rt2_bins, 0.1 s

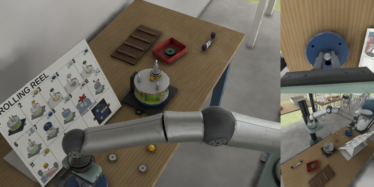R 610 392 44, 0 0 -100, 100 0 0, 21. Camera 195 784 1056, 34 -59 -74, -87 -50 1

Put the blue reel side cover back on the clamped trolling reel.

0 128 127 134 128 128 128 255
